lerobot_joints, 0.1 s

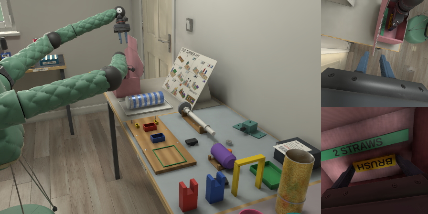R joints 96 -11 -95 66 -83 86 -104, 754 379 17, 0 0 -100, 1 -100 0, 110. L joints 112 58 -94 60 118 -106 -81, 851 631 281, 0 -41 -91, -100 0 0, 30. Torso joints 459. Base. Camera 398 -1324 643, 32 86 -40, 94 -35 -2
{"right_j1.pos": 95.8, "right_j2.pos": -10.9, "right_j3.pos": -95.1, "right_j4.pos": 66.1, "right_j5.pos": -82.6, "right_j6.pos": 86.4, "right_j7.pos": -103.8, "right_grip.pos": 100, "left_j1.pos": 112.0, "left_j2.pos": 58.3, "left_j3.pos": -94.2, "left_j4.pos": 59.8, "left_j5.pos": 117.5, "left_j6.pos": -105.6, "left_j7.pos": -81.2, "left_grip.pos": 27, "t1.pos": 459.5, "forward.pos": 0.0, "left.pos": 0.0, "turn_left.pos": 0.0}

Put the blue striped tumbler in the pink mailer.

{"right_j1.pos": 97.8, "right_j2.pos": -10.8, "right_j3.pos": -93.6, "right_j4.pos": 65.9, "right_j5.pos": -81.3, "right_j6.pos": 88.2, "right_j7.pos": -103.9, "right_grip.pos": 100, "left_j1.pos": 112.1, "left_j2.pos": 58.4, "left_j3.pos": -94.2, "left_j4.pos": 59.9, "left_j5.pos": 117.5, "left_j6.pos": -105.6, "left_j7.pos": -81.1, "left_grip.pos": 27, "t1.pos": 459.5, "forward.pos": 0.0, "left.pos": 0.1, "turn_left.pos": 0.0}
